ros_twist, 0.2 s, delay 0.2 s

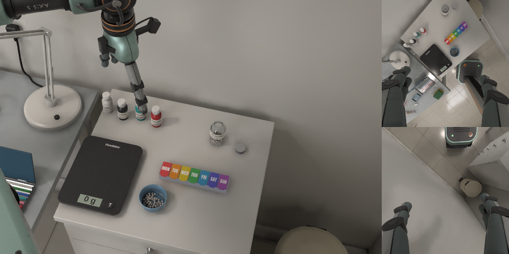R 656 -236 378, 0 0 -100, 0 100 0, 126, tips 0 -75 146, 12 74 147, -12 74 147. L 408 470 402, 0 0 -100, 0 -100 0, 126, tips 0 75 145, 12 -74 147, -12 -74 147. Camera 146 -190 1175, 33 51 -80, 86 -51 2

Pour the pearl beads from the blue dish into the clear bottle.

right_twist: {linear: {x: -0.002, y: 0.002, z: -0.122}, angular: {x: 0.00, y: 0.00, z: 0.00}}
right_gripper: {position: 0.126}
right_thumb: {thumb_x: 0.000, thumb_y: 0.000, thumb_z: 0.000}
right_index: {index_x: 0.000, index_y: 0.000, index_z: 0.000}
right_middle: {middle_x: 0.000, middle_y: 0.000, middle_z: 0.000}
left_twist: {linear: {x: 0.000, y: 0.000, z: -0.122}, angular: {x: 0.00, y: 0.00, z: 0.00}}
left_gripper: {position: 0.126}
left_thumb: {thumb_x: 0.000, thumb_y: 0.000, thumb_z: 0.000}
left_index: {index_x: 0.000, index_y: 0.000, index_z: 0.000}
left_middle: {middle_x: 0.000, middle_y: 0.000, middle_z: 0.000}
